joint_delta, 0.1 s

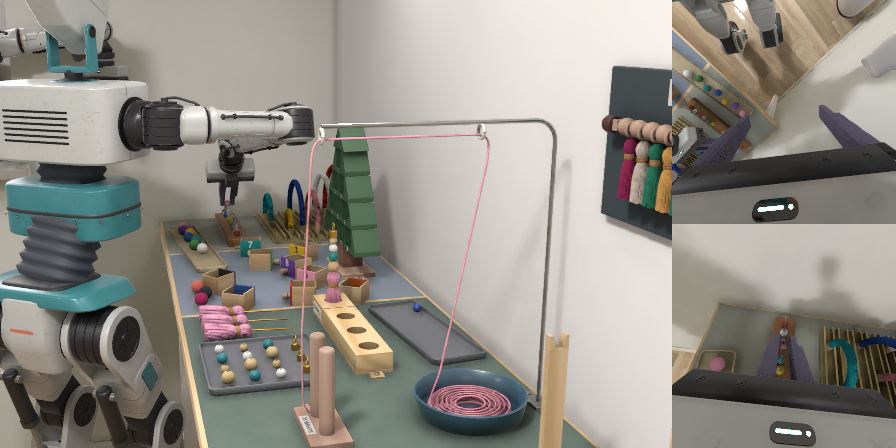R joints 87 43 -103 104 -125 39 43, 591 -92 73, 56 39 -73, 57 -82 0, 17. L joints 127 40 -102 100 -60 98 -121, 420 180 289, 0 0 -100, 0 100 0, 128. Torso joints 333. Base. Camera -1427 -1182 548, 91 34 -23, 35 -94 0

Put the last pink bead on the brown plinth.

R496495485494482486515494 B500500500
